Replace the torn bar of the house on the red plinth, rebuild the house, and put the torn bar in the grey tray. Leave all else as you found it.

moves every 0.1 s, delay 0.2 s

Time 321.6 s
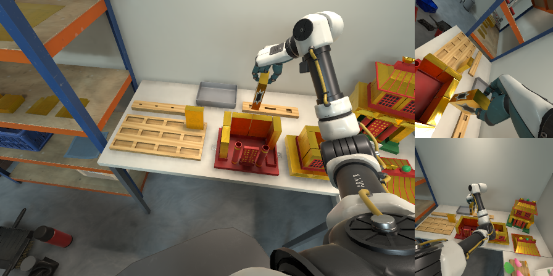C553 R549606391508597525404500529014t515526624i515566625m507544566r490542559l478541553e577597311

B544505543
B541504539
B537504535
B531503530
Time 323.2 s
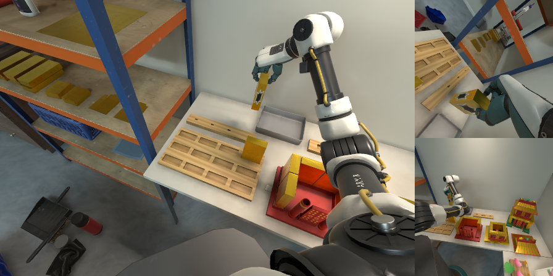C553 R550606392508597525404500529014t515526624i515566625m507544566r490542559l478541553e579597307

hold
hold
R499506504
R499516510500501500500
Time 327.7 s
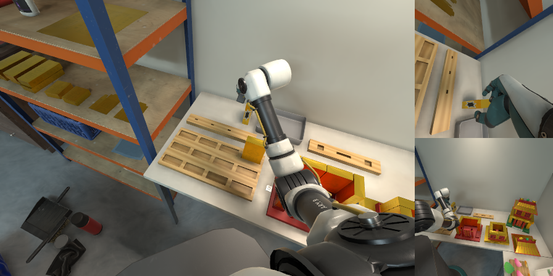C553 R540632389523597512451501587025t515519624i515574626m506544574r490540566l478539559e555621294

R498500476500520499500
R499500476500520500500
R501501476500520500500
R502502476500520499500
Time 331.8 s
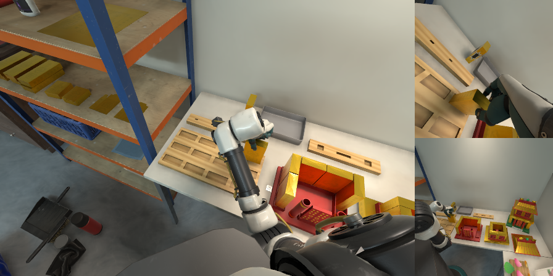C553 R546647354524597490540500592016t515524624i515566626m506544574r490540566l478539559e541635267

R499492499m500500497r500500497l500500497
R499485499t501506499m500500497r500500497
R499477499500499500500m500500497l500501498
R498472499500497500500
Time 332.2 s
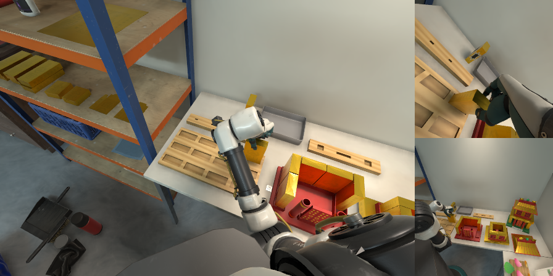C553 R546644354524597490540500592015t515525624i515565625m506544570r490540561l479539556e540635268

R496474499500492500500m500500497r500501499l500501498
R494479499500487500500
R493483498500483500500
R493484498500481500500r500501499
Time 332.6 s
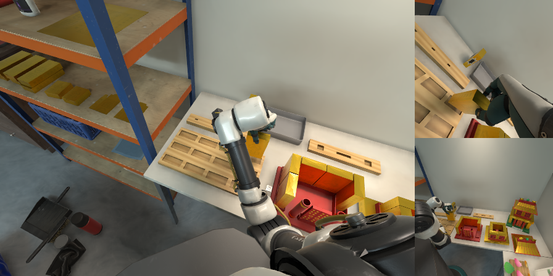C553 R545634354525597492530500595015t515525624i515565625m506544566r490541560l478541554e540634272

R494485498500479500500
R494485499500479500500
R494484499500480500500
R494484500500480500500
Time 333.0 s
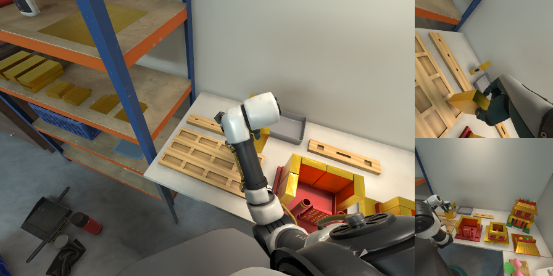C553 R543629354526597499505500600015t515525624i515565625m506544566r490542559l478541553e543633273

R494484500500480500500
R495484501500480500500
R495484502500480501500
R496484502500479501500
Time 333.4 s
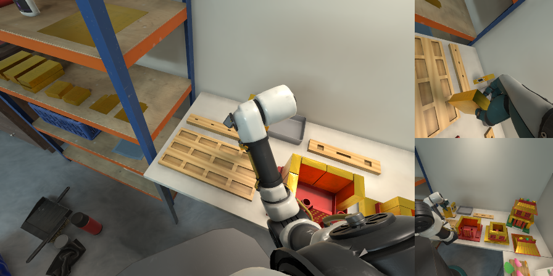C553 R541623355526596507472500596015t515525624i515565625m506544566r490542559l478541553e556631277

R496484502500479501500
R496484503500480500500
R496485503500480500500
R496485504500480501500
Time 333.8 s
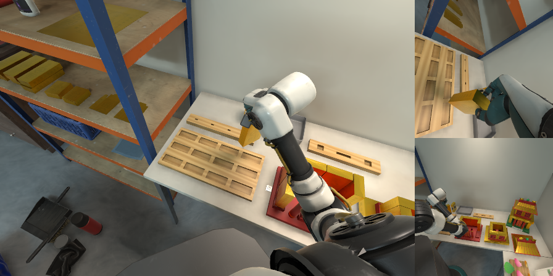C553 R539616357522596514445500583015t515525624i515565625m506544566r490542559l478541553e577621281

R497485504500480501500
R498485505500480501500
R499485506500480501500
R499484508500482501500
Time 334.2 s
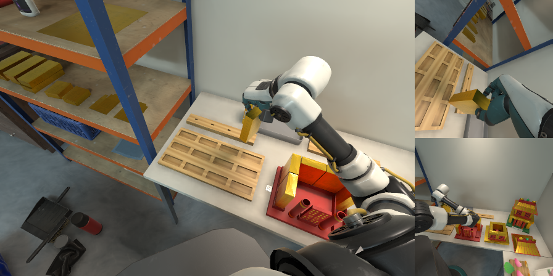C553 R539612358518596519425501567015t515525624i515565625m506544566r490542559l478541553e595605284

R500484509500486501500
R500485509500491501500
R500490506
hold
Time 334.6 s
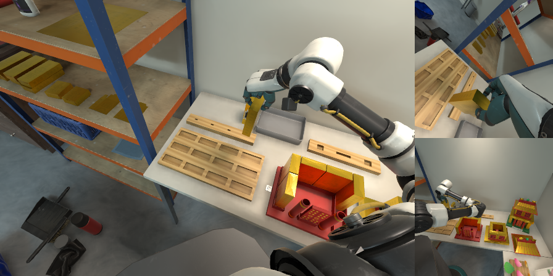C553 R539606361513597523412500547015t515525624i515565625m506544566r490542559l478541553e607585286

hold
hold
hold
hold
R498499501
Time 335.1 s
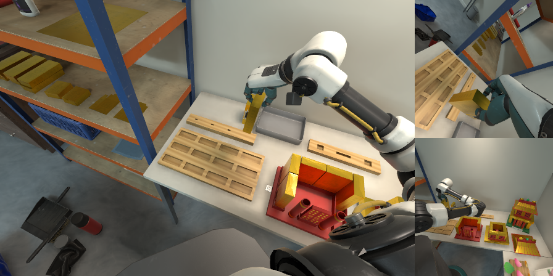C553 R539604362512597523411500546015t515525624i515565625m506544566r490542559l478541553e607584287

hold
hold
R498498500
hold
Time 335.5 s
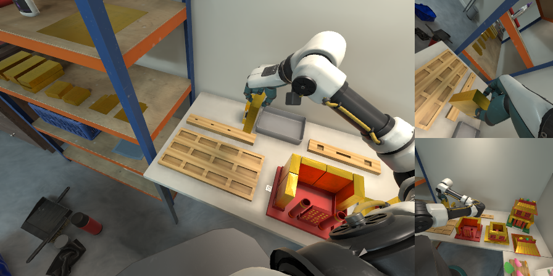C553 R539604363512597523411500546015t515525624i515565625m506544566r490542559l478541553e606585287

hold
B493500494
B482499483
B470498471
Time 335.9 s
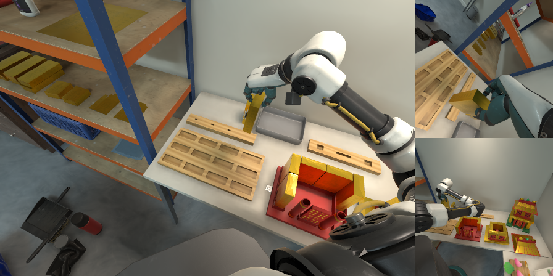C553 R539604363512597523411500546015t515525624i515565625m506544566r490542559l478541553e606586287

B458498461
B448499452
B442499445
B437499440
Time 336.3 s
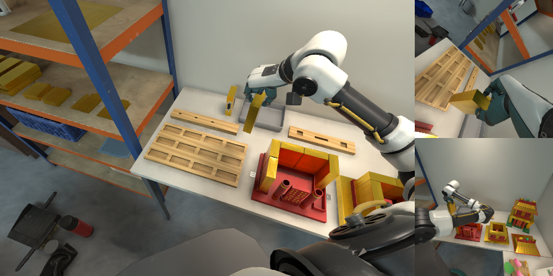C553 R539604362512597523411500546015t515525624i515565625m506544566r490542559l478541553e607583286

B435499439
B437499441
B442499444
B447499450
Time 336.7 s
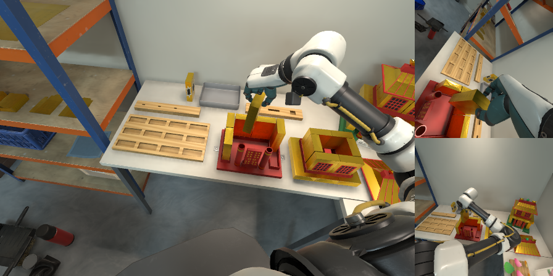C553 R539604363512597523411500546015t515525624i515565625m506544566r490542559l478541553e605586288

B456499459
B467499469
B480500480
B492500491
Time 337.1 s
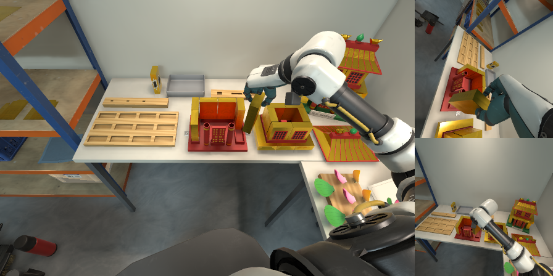C553 R539604363511597524411499546015t515525624i515565625m506544566r490542559l478541553e603586292

hold
hold
hold
hold
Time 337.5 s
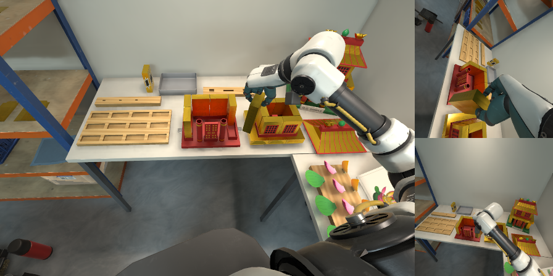C553 R539604363512597523411500546015t515525624i515565625m506544566r490542559l478541553e605587288

hold
hold
hold
hold
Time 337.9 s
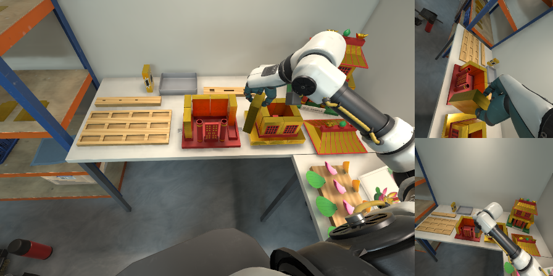C553 R539604363512597523411500546015t515525624i515565625m506544566r490542559l478541553e606586288

R496505505500499500500
R494511509500497500500
R492519513500493499500
R491523517500489499500
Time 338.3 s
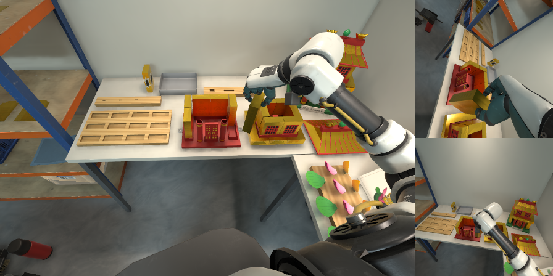C553 R538607364511597523410500544015t515525624i515565625m506544566r490542559l478541553e601593289

R489528520500485499500
R488531522500483498500
R488532522500482498500
R489531521500482499500
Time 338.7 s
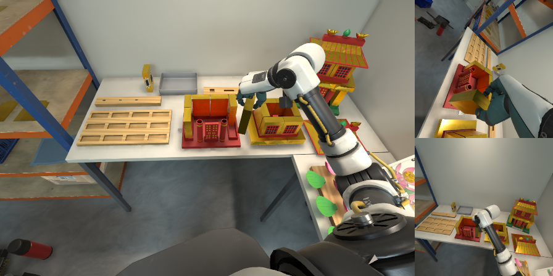C553 R535617371508597524404501528015t515525624i515565625m506544566r490542559l478541553e588605292

R490529520500484499500
R490526518501486499500
R492519513501490499500
R494514509501495499500
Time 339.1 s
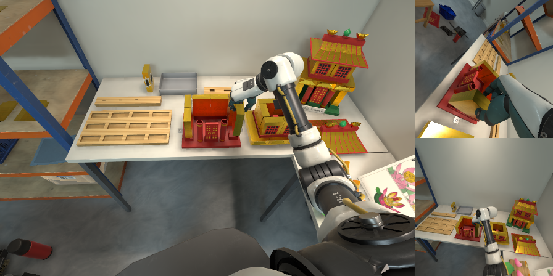C553 R531631381503597525400502504015t515525624i515565625m506544566r490542559l478541553e571612299

R497506504
hold
R500498499500500500500
hold
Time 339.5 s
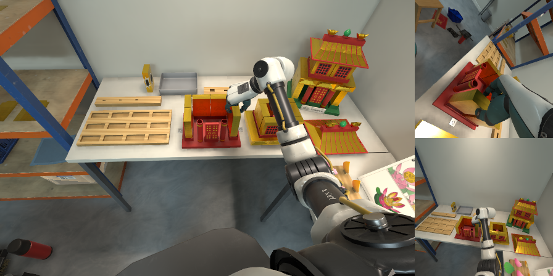C553 R529636384502597526400503497015t515525624i515565625m506544566r490542559l478541553e563613302

hold
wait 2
R500497498
hold
R500497498
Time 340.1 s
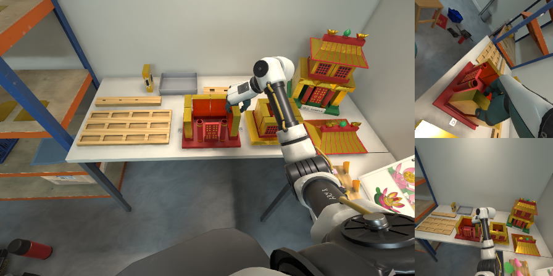C553 R529636384502597526400503497015t515525624i515565625m506544566r490542559l478541553e563613302

hold
R500498499
hold
R500499500
R500501501501500500500
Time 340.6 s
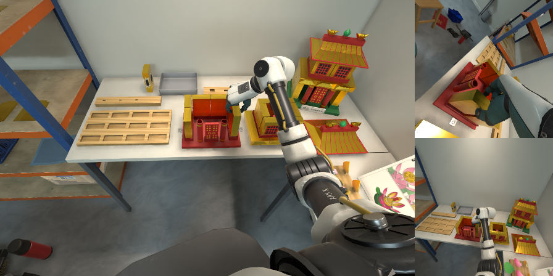C553 R529636384502597526400503497015t515525624i515565625m506544566r490542559l478541553e563613302

R500502501
R500502502
R500502502501501500500
R500502502
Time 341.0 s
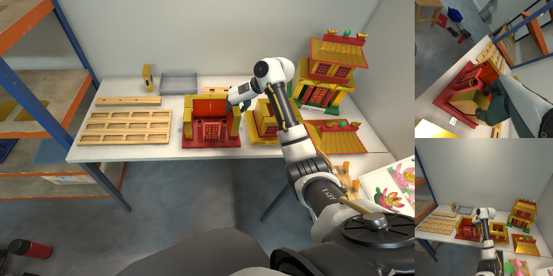C553 R529637385502596526400503497015t515525624i515565625m506544566r490542559l478541553e563613302

R500503500
R500503500
R499504499
R499504499
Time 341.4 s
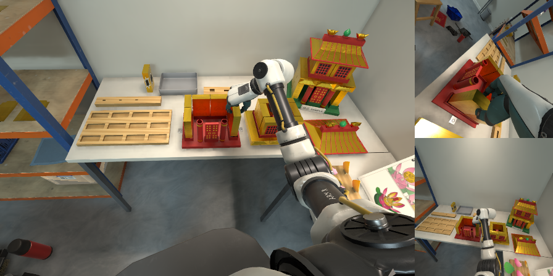C553 R530639386502596527400503498015t515525624i515565625m506544566r490542559l478541553e563613302

R499504498
R500503498
R500503499
R500504499
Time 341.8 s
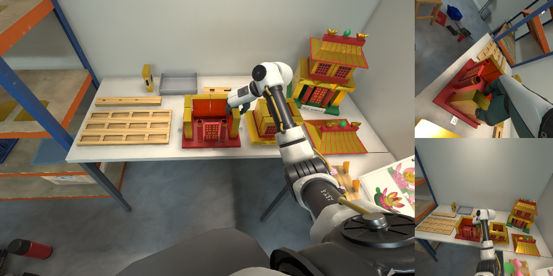C553 R529641386502596527400503498015t515525624i515565625m506544566r490542559l478541553e562614301

R499504499
R499504499
R499502499
hold
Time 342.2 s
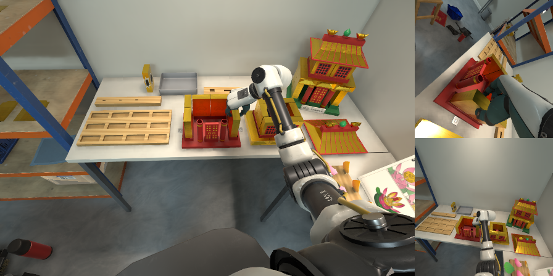C553 R530644386502596527400503498015t515525624i515565625m506544566r490542559l478541553e562614301

R500499498
hold
hold
R499498499
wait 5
Rt501503500i500498500
Rt499500500i500499500
Rt500498500i500502500
Rt500496500i500504500
Rt500494500i500507500m500500502r500500502l500500502
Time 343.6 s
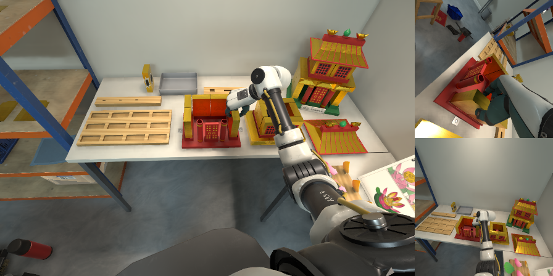C553 R529644386502596527400503498016t515524625i515566626m506544566r490542559l478541553e562614301

Rt500497500i500506500m500501503r500498503l500500503
R500498498m500500506r500498503l500500503
Rm500500505r500499503
R500495499m500499504l500500502
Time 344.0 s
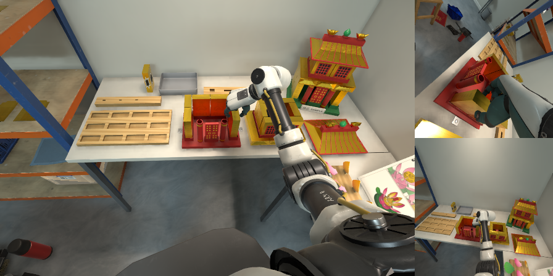C553 R529644386502596527400503498024t515519625i515573625m506544568r490540561l478540556e562615301

R499489499r500500502
R500480499m500500502r500500502
R501473499m500500501
R510471500t500503500i500498500l501499502
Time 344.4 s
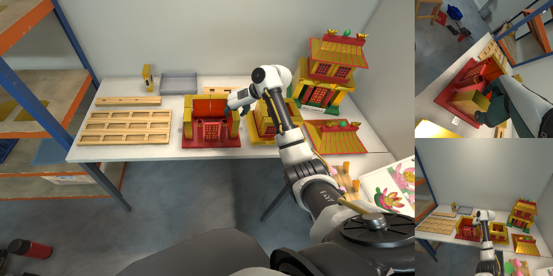C553 R530643386502596527400503498024t515520625i515574625m506543573r490540564l478540558e562614301

R525472503t500507499i500494499m500500498r500501499l501499500
R540478505501499500500t500502500i500498500m499500500r500500501l501499501
R550487506502499501500t500506499i500494499m500500499r500500499l500500499
R555496506t500501500i500499500m500500501r500500501l500500501
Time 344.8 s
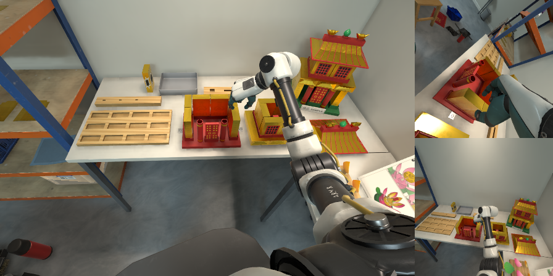C553 R535632387503596527400503498020t515523624i515572625m506543574r490540565l479540559e568610303

R555503506502500500500t500505499i500495499m500500499r500501499l500500499
R552508506t501500500i500499500m500500501r500500501l500500501
R549513506502500500500t500498501i500501501
R541514505t500497501
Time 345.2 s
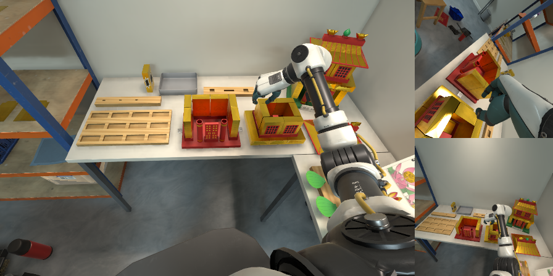C553 R556630390502596529400502497014t515526624i515568625m506543573r490540565l479539559e582600303

R530512503
R517507501
R506502499
hold
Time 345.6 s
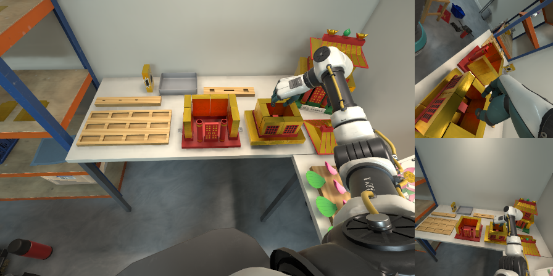C553 R575637393501595531400502497017t515525625i515569626m506543574r490540566l478540560e585595304

hold
hold
R500506499500499500500
R499516499
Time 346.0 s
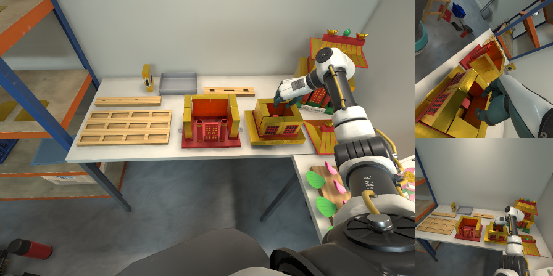C553 R576637393501595531400502497017t515525625i515569626m506543574r490540566l478540560e586595304

R498527499
R499532499
R499528499501500499500
R499520498
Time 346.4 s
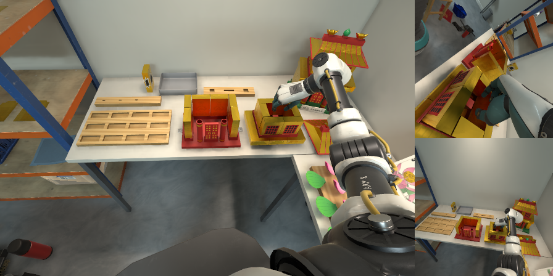C553 R576644393501595531400502496017t515525625i515569626m506543574r490540566l478540560e583597305

R499514498
R499510498
R499504498
hold
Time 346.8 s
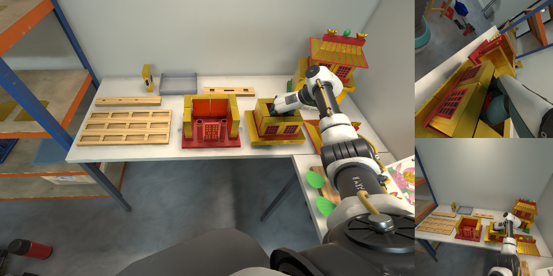C553 R576655393502595531400503496017t515525625i515569626m506543574r490540566l478540560e579599306

hold
Rt500506500i500494500
hold
Rt500506500i500493500
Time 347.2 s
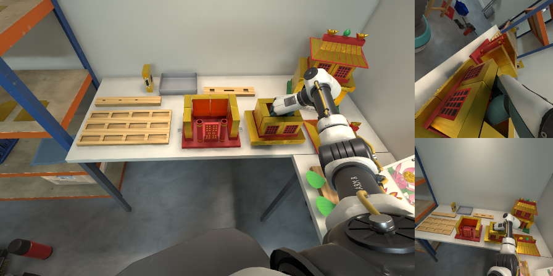C553 R576656393502595532400503496015t515526625i516568626m506543574r490540566l478540560e579599306

Rt500501499i500497499
Rt500505498i500493498r500500499l500500499
Rt501510497i501489497m500500497r500500497l500500498
R499496498t501513497i502488497l501500497
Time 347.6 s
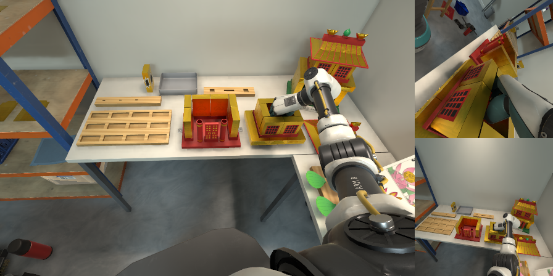C553 R576656393502595531400503496011t515528625i515565626m506543574r490540566l478540560e579599306

R499490498m500500497r500500497
R500484498m500500497r500500497l501501498
R500479498m500500497r500500497l500500498
R500479498i501488496m500500497r500500497l500500498
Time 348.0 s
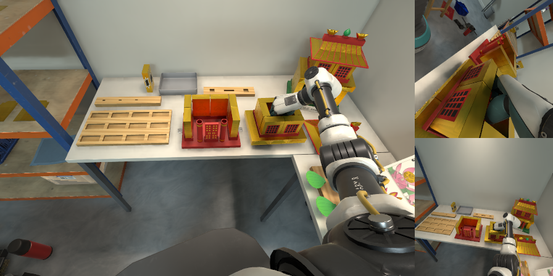C553 R576653393502595532400503496009t515530624i516564626m506543570r490540562l479540556e580599305

R499485498
Rm500500497r500501497l500501498
hold
Rm500500497l500501498
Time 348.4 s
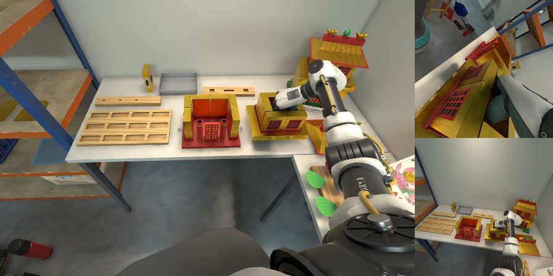C553 R576648393502595532400503496009t515529624i515563626m507543567r491540559l479540554e582598305

R499496499m500501498r499501499l500501498
R499488499
R497478498
R493465498m500501499r500502499
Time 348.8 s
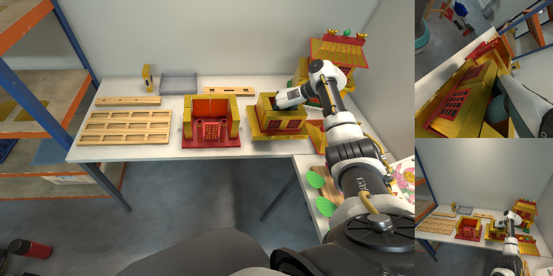C553 R576648393502595531400503496009t515529624i515563625m507544564r490541557l478541552e582598304

R488456498
R482449498
R476449498
R470450498
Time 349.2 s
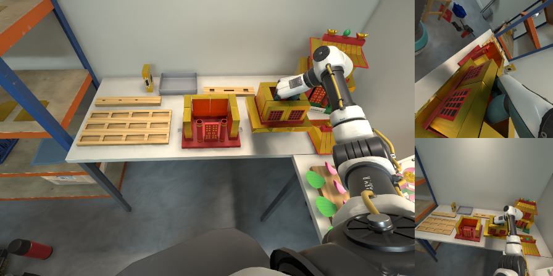C553 R571630393502595532400503496010t515529624i515563625m507545563r490543556l478542551e585595304

R466454498
R460459498
R456465499
R450472499
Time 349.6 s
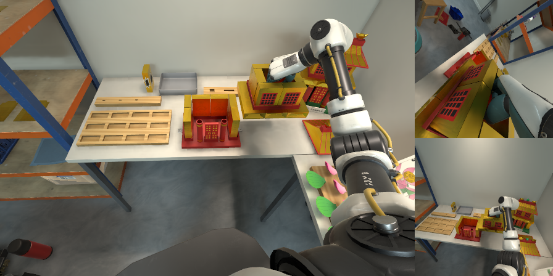C553 R560614393502595532400503496010t515529624i515563625m507545563r490543556l478542551e583593307

R447480498
R445490497
R445500498
R447510498
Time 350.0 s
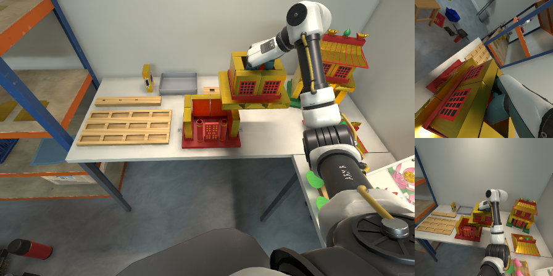C553 R536604393502595532400503497010t515529624i515563625m507545563r490543556l478542551e565597314

R449517498
R453523498
R459527498
R471523498
